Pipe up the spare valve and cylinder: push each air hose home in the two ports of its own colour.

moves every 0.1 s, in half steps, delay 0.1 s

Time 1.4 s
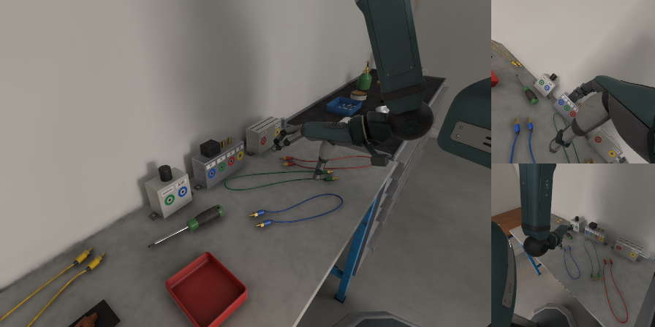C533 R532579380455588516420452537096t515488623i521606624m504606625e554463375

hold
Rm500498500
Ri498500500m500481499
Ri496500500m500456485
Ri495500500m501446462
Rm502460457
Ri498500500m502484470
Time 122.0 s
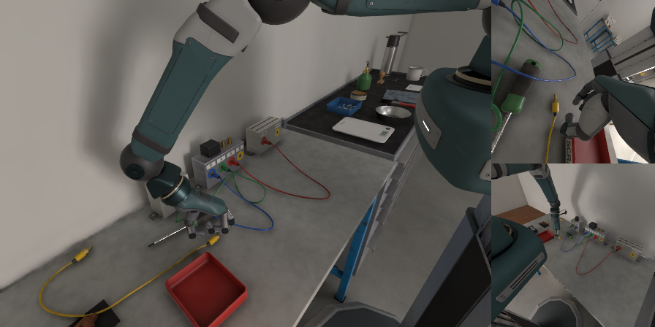C533 R482613353501599488599500514012t518528607i517566608m506544574e514497350

R500500500503504497500
hold
hold
R503514512500502500500t499495499i499504499
R503530523500504500500
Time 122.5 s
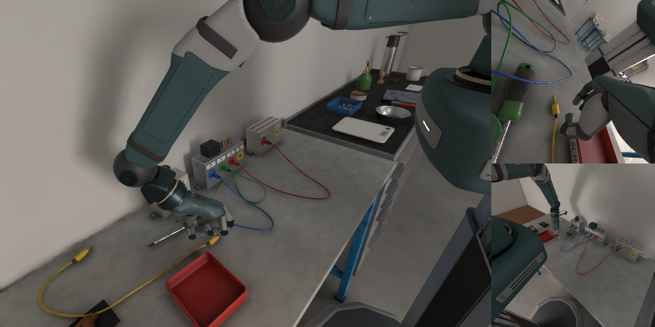C533 R482614353504600491599497510012t518528607i517566608m506544574e514499351

R501536523500504500500i500503500
R502536519500504500500i500501500
R501532508
R501528502
R500516500
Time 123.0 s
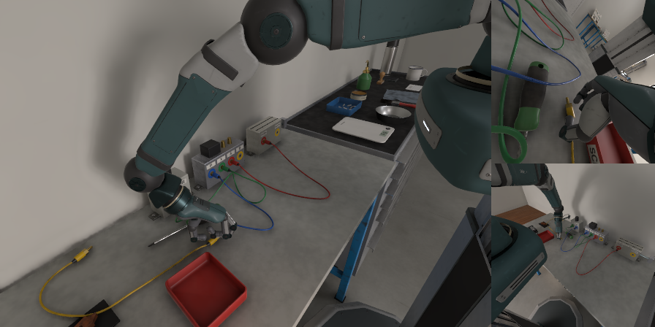C533 R483623358504599491600496506019t517523606i517570608m506544574e515509353

hold
Rt500500501
R500502500
Rt501504501i501496501
Rt501504501
Rt501504500i500495500
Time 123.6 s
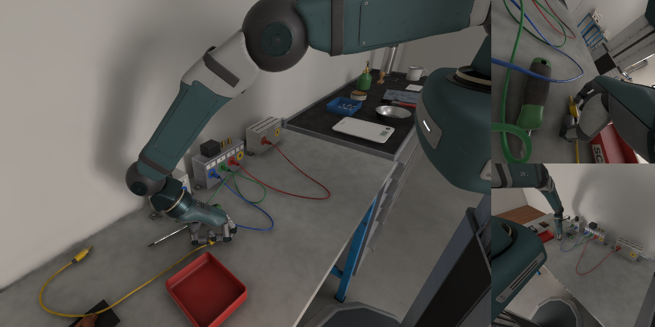C533 R483624358504600491600497506015t517526606i518567608m506544574e515509353

Ri500495500
Rt500502500i500495500
Rt500502500i500495500
Rt500503500i500496500
Rt500504500i500496500
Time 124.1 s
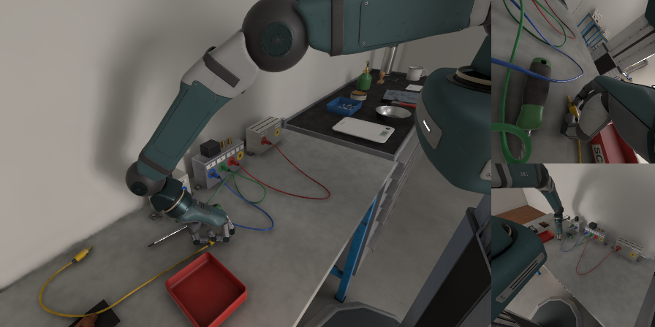C533 R483624358504599491600497506008t517529606i518561607m506544574e515509353

Rt500499500i500500501
Rt500501500i500499500
Rt501503499i501497499m500500497
Rt501505498i501496498
Rm500500497
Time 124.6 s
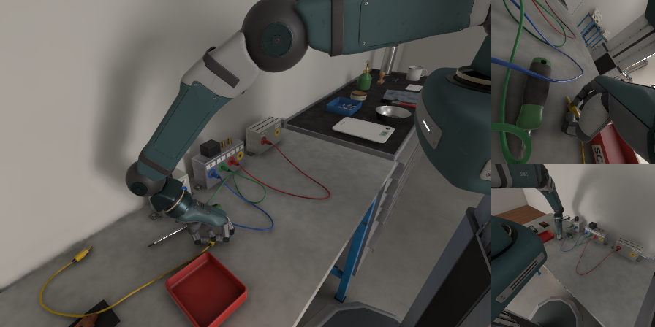C533 R483624358504599491600497506004t518532605i519559607m506544572e515509353

Rt500504499i500495499m500500497
Rm500500497
Ri501494499m500500497
Rt501504498m500500497
Rm500500497
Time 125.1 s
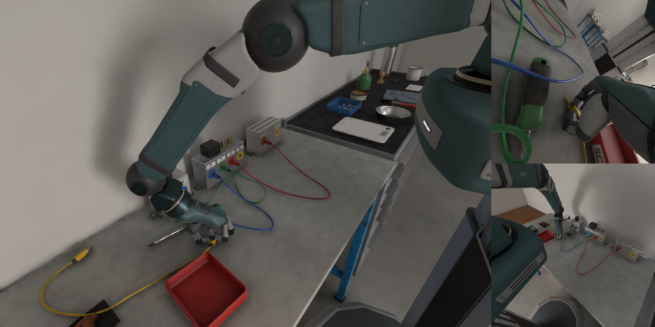C533 R483624358504599491600497506003t518533606i519559607m506544567e515509353

hold
Rm500500497
hold
hold
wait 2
R500480500t501509496i502489495m500501501
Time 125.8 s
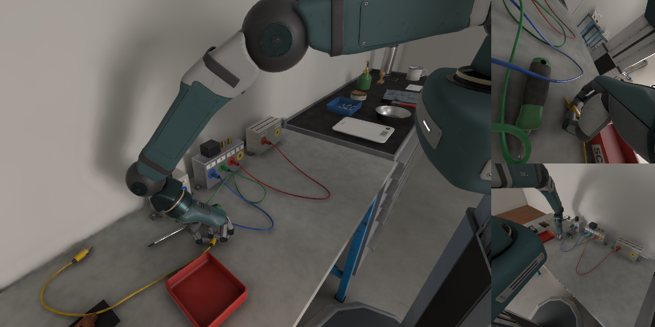C533 R483624358504599491600497506003t518534606i519559607m507544563e515509353

R499456503499498503500t501516491i503483489
R501434506494494507500t502519489i504481487
R503418512491490510500t503521488i504480487m500500499
R503398516488486514500i504480487
R502386519486482517500
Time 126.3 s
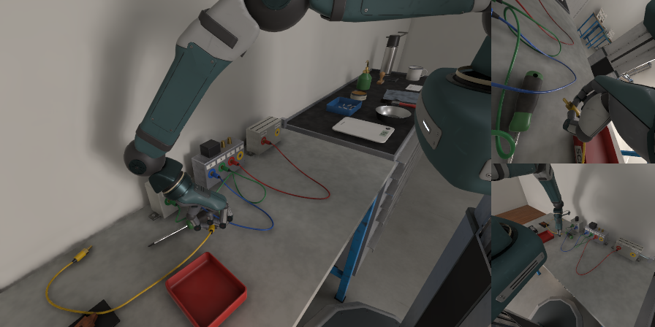C533 R483608359498599486599503511001t517535605i519556607m507545564e516485356

R502378521484480518500
R506376524485480520500
R504376524487478521500
R507378525487478521500
R511382530489478520500
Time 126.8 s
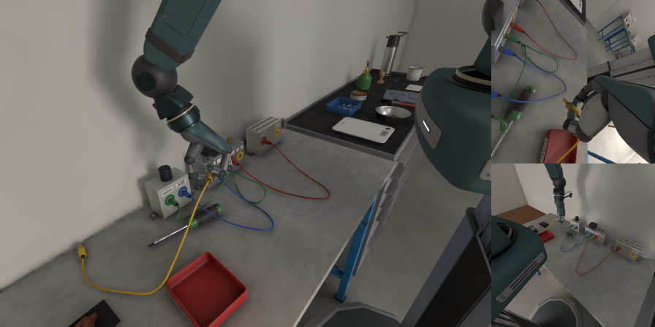C533 R483575365483594471593525528001t517535606i519556608m507545563e530452360

R517392540490478522500
R538430562491482524500
R558472579493486525500
R570512587497492523500
R575540587501496522500
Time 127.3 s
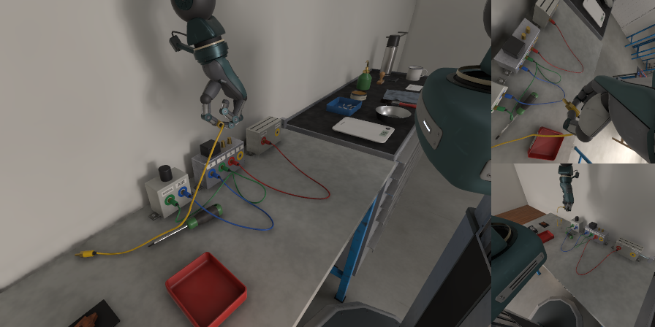C533 R493556381469586460579547540001t517535606i519556608m507545563e549434368

R573554584502498521500
R570560581506498519500
R567568580508498518500
R563574580510498518500
R560578579512498517500
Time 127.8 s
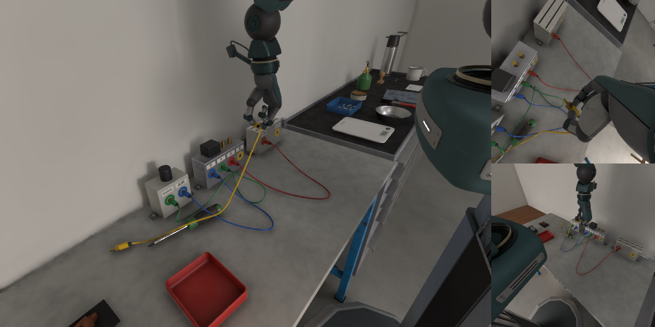C533 R512571404455581462567559545001t517535606i519556608m507545563e555437383

R557582578513496514500
R548592571514492513500
R531602561514490512500
R497604534509486507500
R464598507506484504500
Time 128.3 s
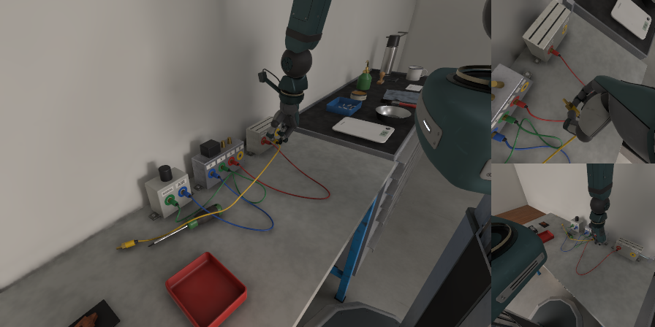C533 R523595423448579468557560556001t517535606i519556608m507545563e552454402

R445582504503488501500
R441560515501492502500
R448538525
R458522529
R476508519
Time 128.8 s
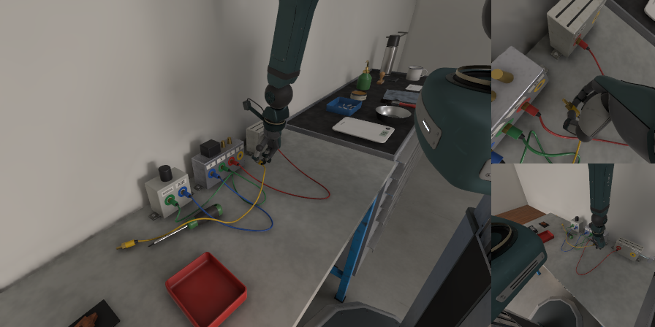C533 R509612426450579465551560562001t517535606i519556608m507545563e543470405

R492502506500500500500
hold
hold
hold
hold
R498500505496494495500
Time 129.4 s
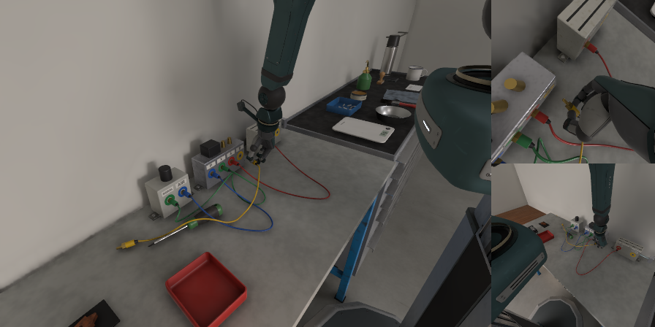C533 R507613428450579465551560562001t517535606i519556608m507545563e543471405

R493500509493486490500
R488502514490480487500
R487502516487476486500
R486500517491482489500t504520488i505480485
R486500513496492495500
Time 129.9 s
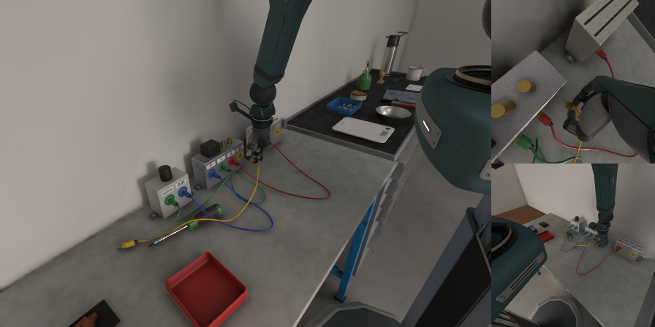C533 R505613431465580451547560565001t517535606i519556608m507545563e542476407

R491500508
hold
hold
hold
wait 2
R498500501501498502500
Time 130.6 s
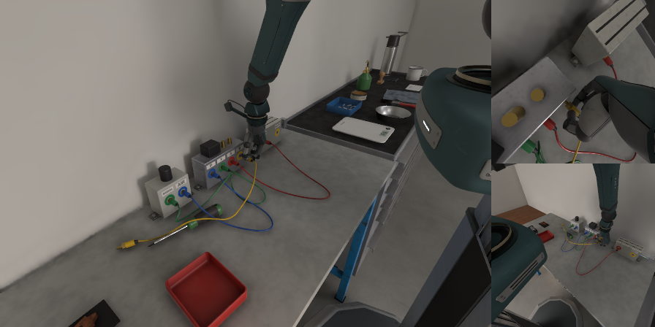C533 R504613432466580450546560565001t517535606i519556608m507545563e542477407

R496500502503496503500
R494500502
R492500506
R491500508
R491500508
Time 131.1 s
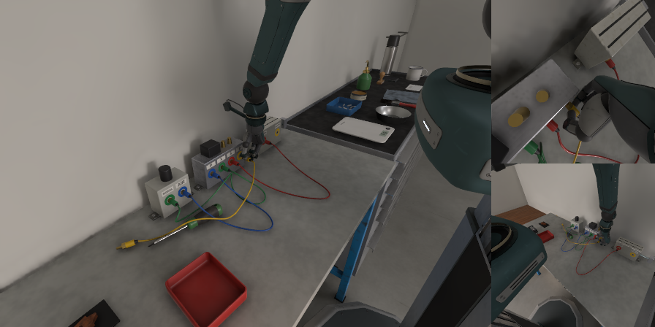C533 R502613433466580450544560566001t517535606i519556608m507545563e541477407

hold
hold
R492498506t505523486i506477482
R487496510t505526483i507475479
R486496513t505528481i507474477
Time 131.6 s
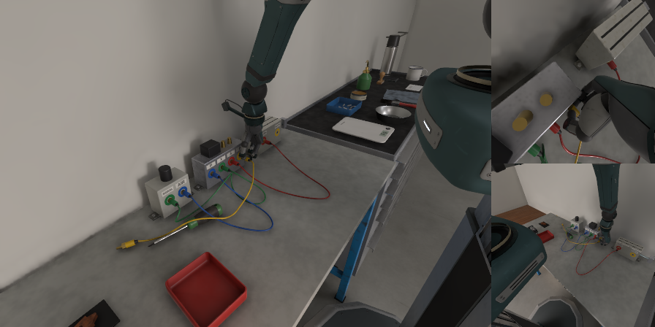C533 R501613434466580450545560566001t517535606i519556608m507545563e541478407

R487498510
R487496510
hold
hold
R492498506t505521488i505478484
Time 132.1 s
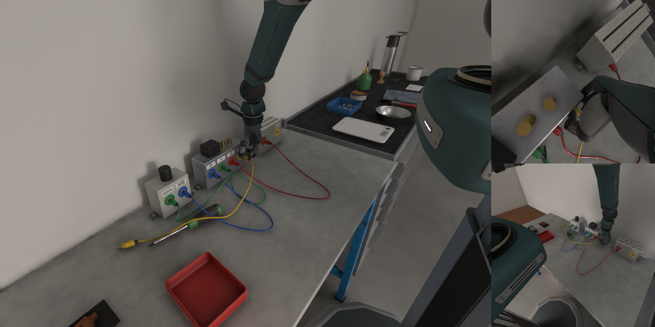C533 R501613434466580450545560566000t516536606i518557608m507545563e541479407

R493498505t502508497i502491496
R495498504t500499500i500501500
R498500501t500497500i499503499
R507500495503506503500t500496500i499503499
R517498488504514505500
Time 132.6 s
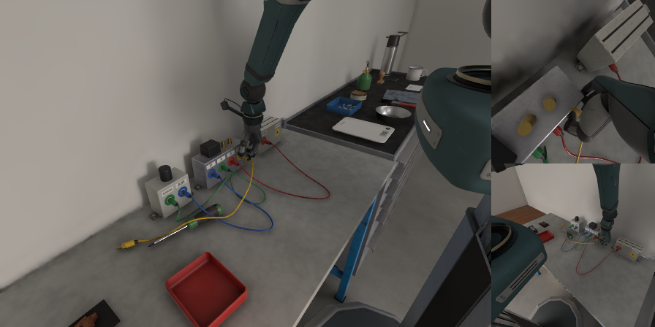C533 R501613434464580452545560566005t515532606i518560608m507545563e541477407

R523496483505520507500t500499500i500501500
R523496483505520507500t500501499
R515498489504512505500
R505500496501504502500t501501500i500502500m500499503
Rm500500506
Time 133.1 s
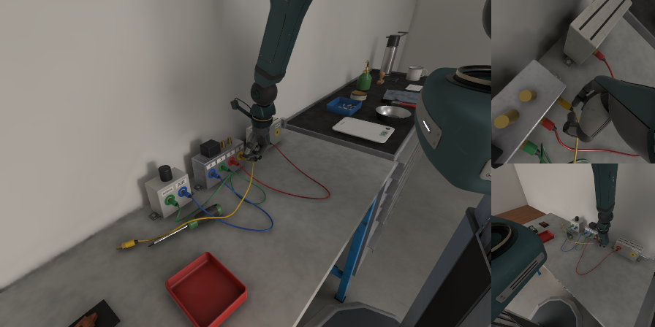C533 R505612431455580460551560562006t515532606i518562608m507544564e542473406

Rt502500501i500501500m500500506
Rt502504501i501495500m500500508
R499500503t501505500
R498500505i500495500
Ri500495500
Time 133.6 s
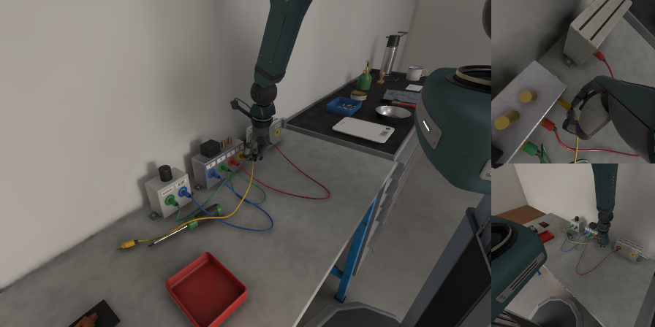C533 R504612432455580460551560562000t517536607i519558608m507544574e542473406

Rt500497499i500499499
R498500501t501508494i502490493m500500499
Rt503519488i504481486m500500497
R496498502t503520487i505480485
R493498503t503522485i505479484m500500497
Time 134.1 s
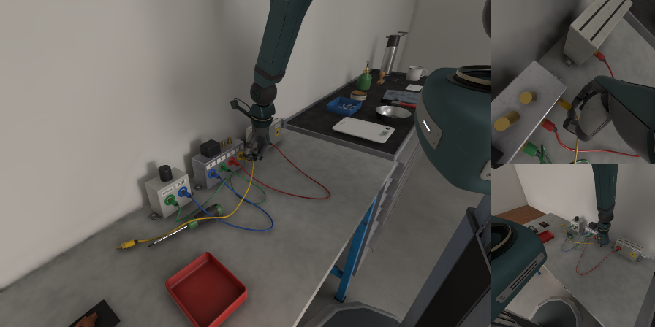C533 R504612432455580460551560562000t518536606i519556608m507544571e542473406

R490496507t504524482i506477481m500500497
R486496513t504525481i506476479m500500497
R481496517t504527479i507473477m500500497
R477494518m500500497
R477494518
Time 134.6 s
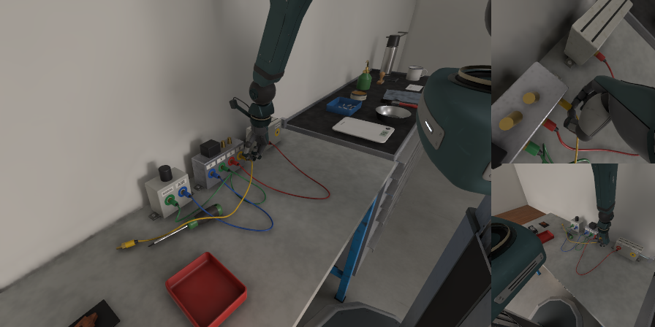C533 R503612432456580459551560562000t518537606i518557609m507544567e542474406

R479496518m500500497
R477496518
R479498518
R486500513m500501498
R494502507
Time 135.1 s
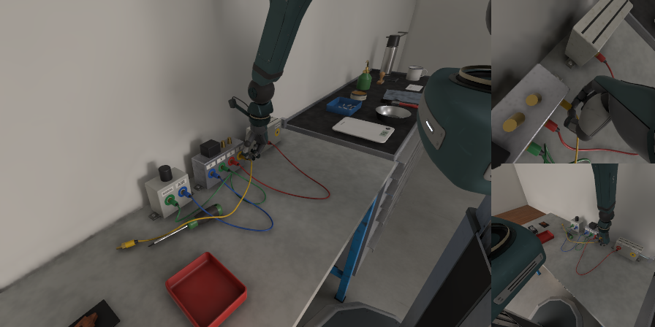C533 R503611432456580459551560561000t518538606i518557609m507544563e542474406

R501504502
R506506498
R507506495
hold
hold
Rt502515491i504484490
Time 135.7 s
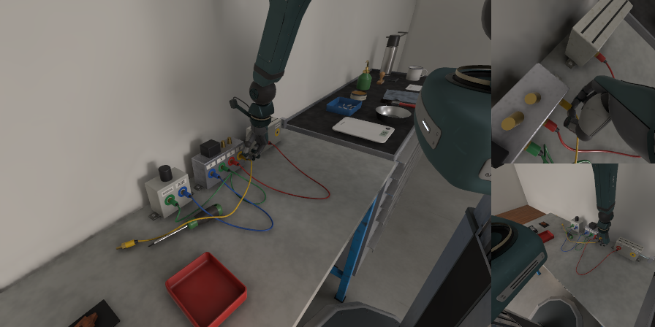C533 R503612432455580460550560562000t518537606i518557609m507545562e542473406

Rt499500500i500499500
R505504496t500498500i500502500
Rt500496500i500505500
Rt500492500i499509500m500499503
Rt500494500i499506499m500498507
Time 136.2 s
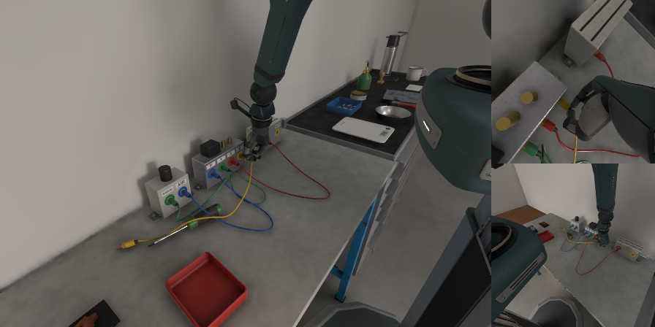C533 R504612432455580460551560562005t518533606i518561609m507545563e542473406

Rt500497500m500499509
Ri500500499
Rt500501500m499500505
hold
Rm500500502
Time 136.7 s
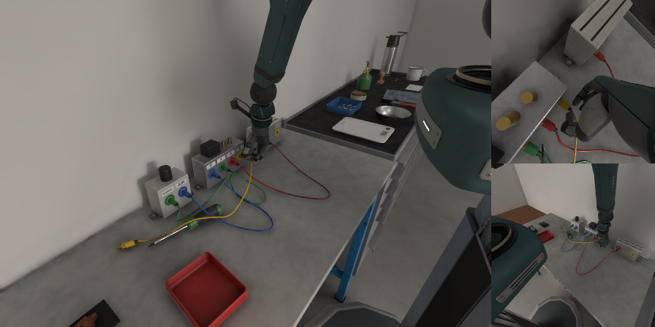C533 R504612432455580460551560562007t518531606i518564608m506543574e542473406

hold
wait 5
R512478508500504500500t499496500i499503500
R522454515500506500500
R523432503503500501500
R515418480503492503500i500501500
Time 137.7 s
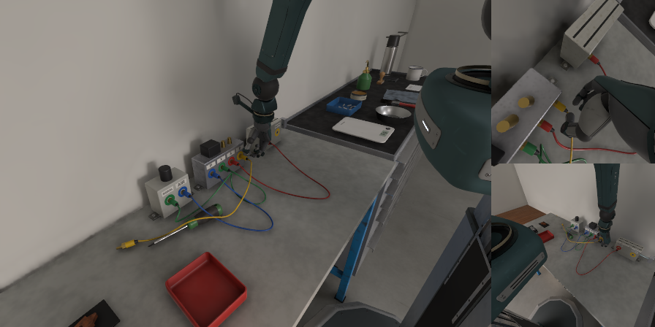C533 R507606434454580461552560561012t517528606i517566608m507543574e546465405

R486410458507476506500
R455410446511462506500
R434420439512454508500
R428430435515452509500
R425448432515452509500
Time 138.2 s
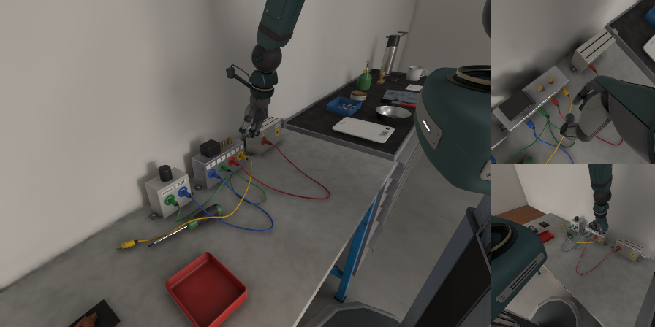C533 R499583421461581456528556578013t517527606i517567608m507543574e548447390

R422464429515450509500
R421480427516450511500
R417490425516450511500
R417498423518450512500
R416500421518450512500
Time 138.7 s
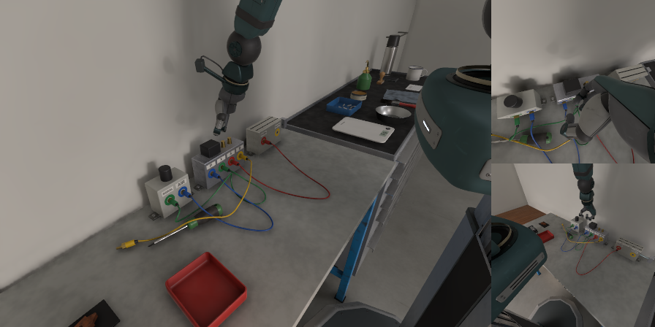C533 R479576402476585453483544588013t517527606i517567608m507543574e541446378

R418500420518450512500
R417500418519450514500
R417506418520452515500
R418518420520454515500
R422540425519458514500
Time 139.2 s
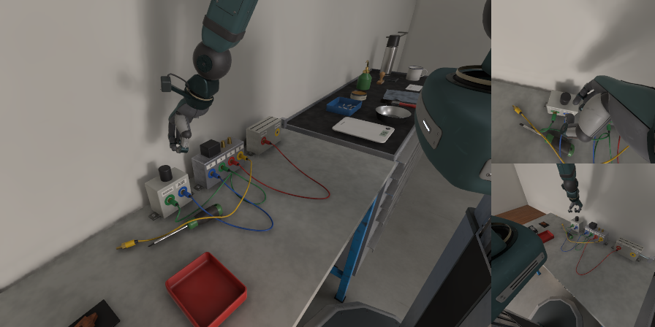C533 R457577382486591461439523576013t517527606i517567608m507543574e531452367

R428562429516462513500
R437584436516466513500
R446600445514472513500
R451606452514476512500
R454602454513478510500
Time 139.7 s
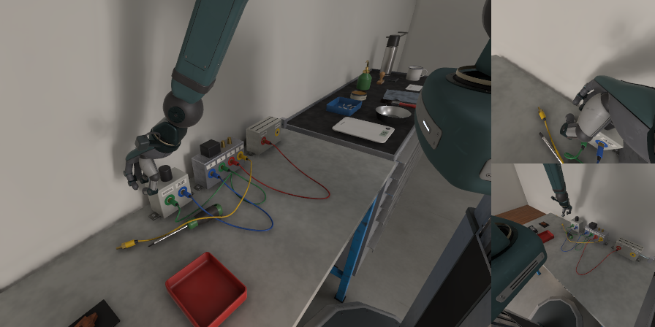C533 R439597365487595471416505554013t517527606i517567608m507543574e518476360

R463584464510482509500
R474560474508488508500
R488532488504494505500
hold
R501502502
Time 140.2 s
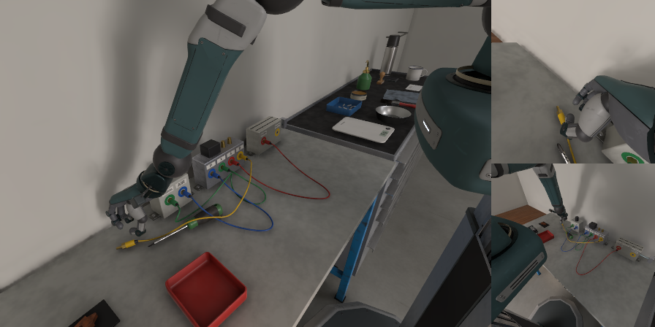C533 R432614358486596476409497542013t517527606i517567608m507543574e515491357

hold
hold
hold
R499516494500500500500t500497500i500503500
R497530488500498500500
R497536488
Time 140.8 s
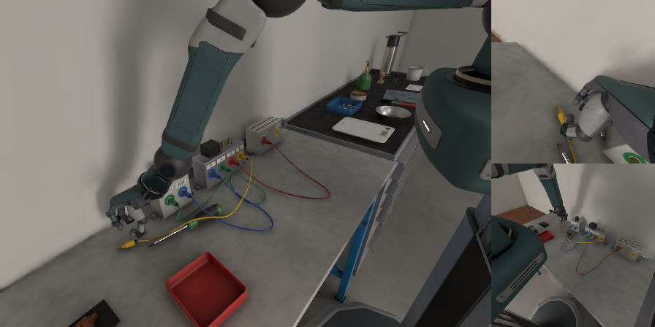C533 R432616357486596476409497542015t517526606i517568608m506543574e515494356

R499536492
R500532496
R500526500
R500514500
hold
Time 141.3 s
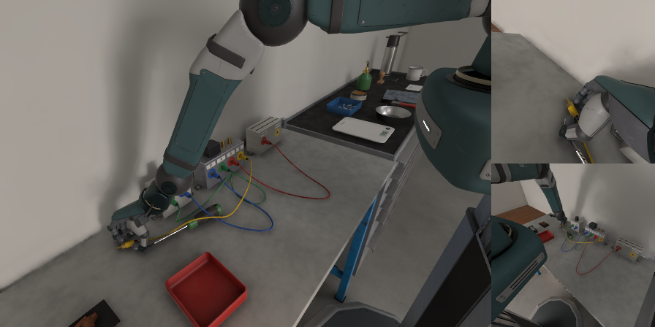C533 R431624356486596476409497542017t517524606i517570608m506543574e514501356

hold
Rt500504501i500495500
hold
Ri500495500
Rt500503500i501495500
Ri501495500
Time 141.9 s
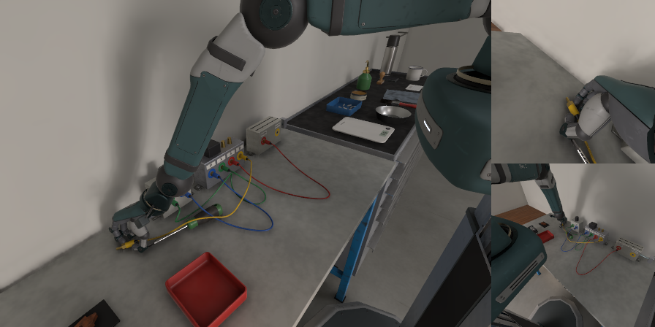C533 R432624356486596476409497542011t518528606i518564608m507543574e514501356

Rt500503500i501495500
Rt500503500i499500500
Rt499500500i500499499
Rt500501499i501497498m500500498
Rt500503498i501495497m500500497
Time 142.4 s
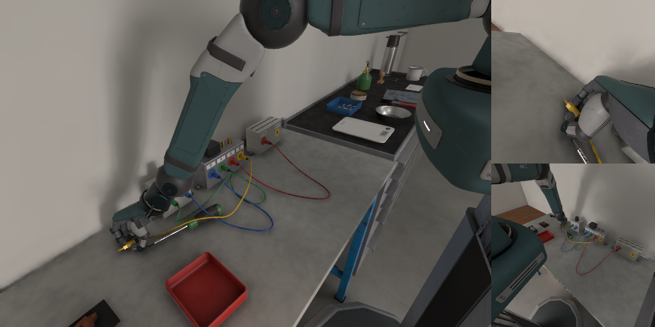C533 R431624356486596476409497542007t518530606i518561608m507543574e514501356

Rt500504499m500500497
Rt500504499i500495499m500500497
Rt500502500i500497500m500500497
Rt500500501i500499501m500500497
Rm500500497
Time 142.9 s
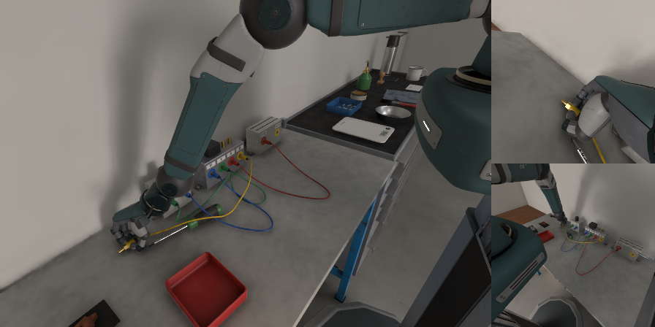C533 R431624356486596476409497542003t518533605i518558607m507543569e514501356

Ri501498499
R500502500500500500500t500501499i501497498m500501498
Rt500502499i500496498m500501498
Rm500501498
Rm500501498
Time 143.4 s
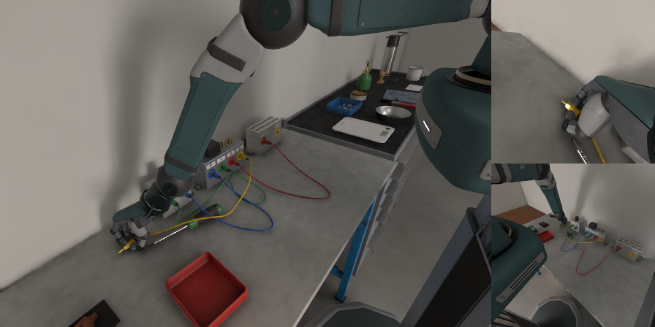C533 R431624356486596476409497542003t518533606i518558607m507544565e514502356

Rm500501498
Rt500502498i501496498
Ri501495498
R500498500t500504498i501494497
R500478500t501508496i502490495
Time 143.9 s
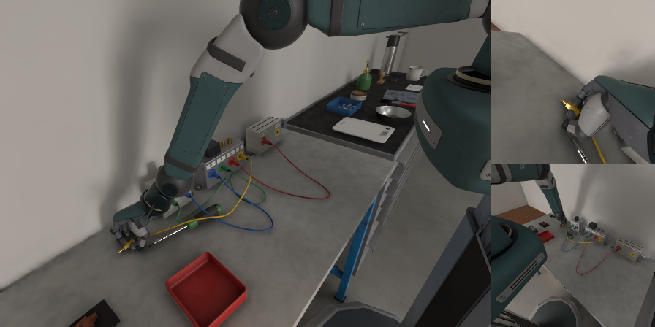C533 R432624356486596476409497542003t518534605i518558607m507545563e514501356

R504456498t501506497i502491496
R514436498497502497500t501508497i502490496
R527422497496506495500i501490495
R542406497492508492500t500510495i501489494
R555396496492510491500t501512494i502487493
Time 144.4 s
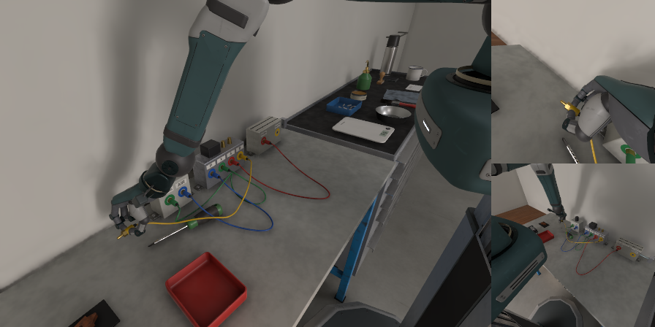C533 R437606355487595473411501545002t518534606i518557608m507545563e517481356

R571400504491512489500t502514492i503485491
R586412513490516487500t502516491i503483489
R601432526490520487500t503518490i502482488
R612450537490522487500t503520488i503480486
R616462541490524487500
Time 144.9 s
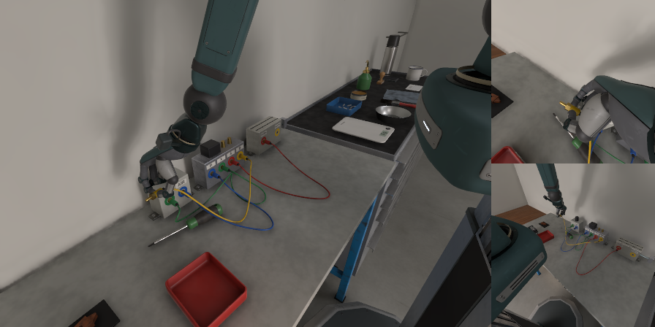C533 R461585360491594466420514558001t517535605i519557608m507545563e529453358

R616468546491526489500
R618474551491528489500t504519488
R617476554491530489500
R615484564491536489500
R611494574489540490500
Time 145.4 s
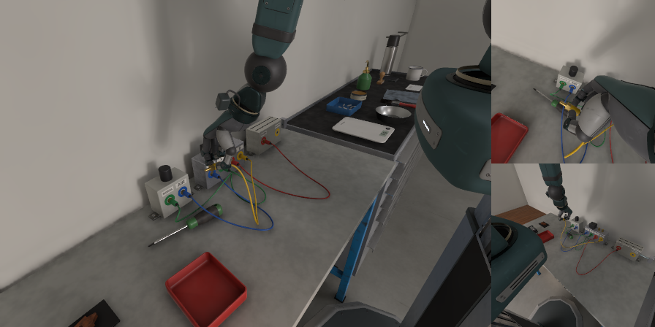C533 R492578373489591460440526576001t517535605i519557608m507545563e543439366

R604504584489544490500
R600510590489546490500
R600514594490548491500
R599516597490550491500
R599516597491552493500
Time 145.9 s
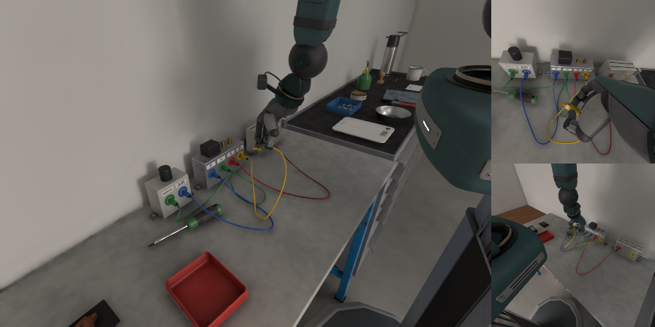C533 R518580395478588458480538590001t517535605i519557608m507545563e553437382

R596516596491552493500
R591520600489552494500
R586524604489552494500
R580530609489550496500
R575534613489548496500
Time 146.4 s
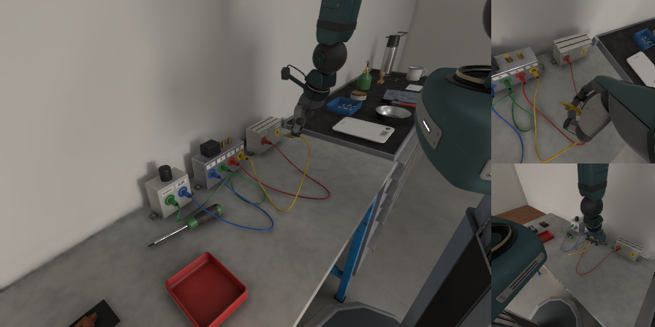C533 R539585421463585463524547585001t517535605i519557608m507545563e565441399

R572536615489544496500
R567538615490542498500
R561544615490538498500
R551552613490532498500
R524564601495518498500t505519489
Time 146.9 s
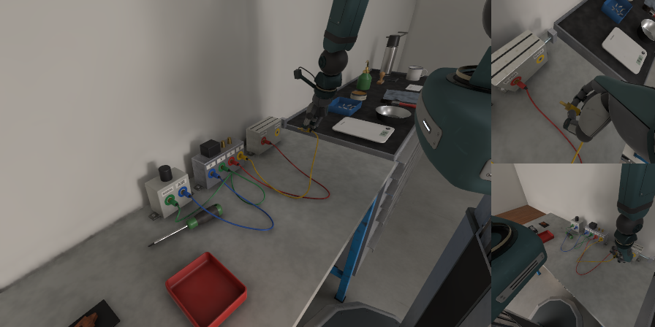C533 R554596450453583469553554565001t517535605i519557608m507545563e575455417

R494574587
R472566571500498500500
R459550557500496500500
R456534545
R460520535
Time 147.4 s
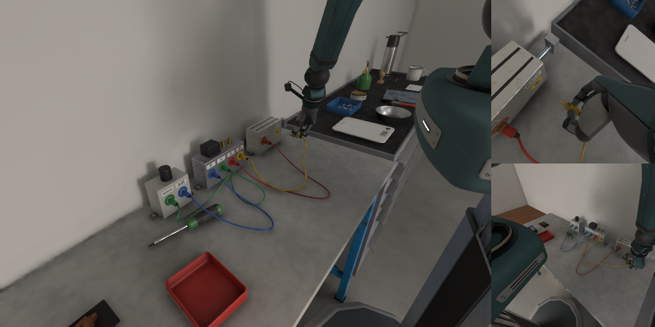C533 R546611468454583468554555564001t518535605i519557608m507545563e572475425

R476508521
R492502508t504518490i504482487m500500499
Rt503516492i503483489
Rt503512494i503487492m500500498
Rt502508497i502491495m500500499
